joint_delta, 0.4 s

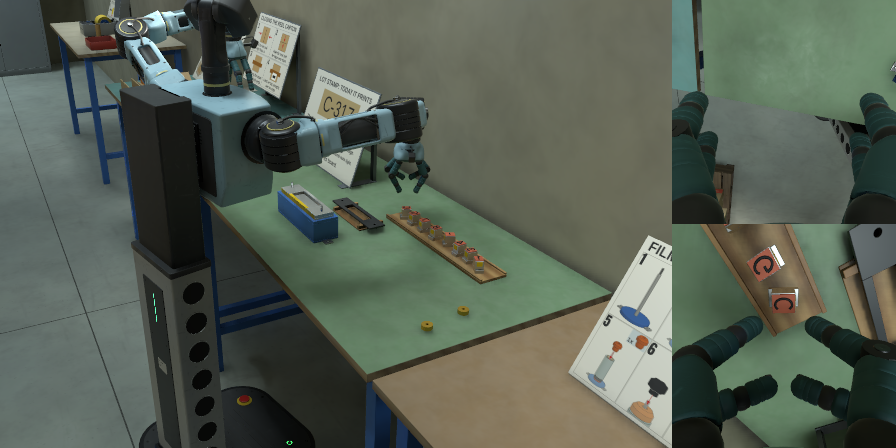R joints 98 25 -108 73 102 -78 -96, 560 -135 100, 0 0 -100, -77 63 1, 31, tips 19 -24 131, 19 24 131, -19 13 105, -19 -13 106. L joints 15 118 0 104 -60 98 -78, 364 439 314, 0 0 -100, 0 -100 0, 112, tips 19 66 131, 19 -66 131, -19 -66 131, -19 66 131. Torso joints 709. Base. Camera -736 -1400 826, 57 70 -42, 77 -63 0

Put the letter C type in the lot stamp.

R492500497499494510498501i500500500m500500500r500500500 L499500501500500500500500 B500500500
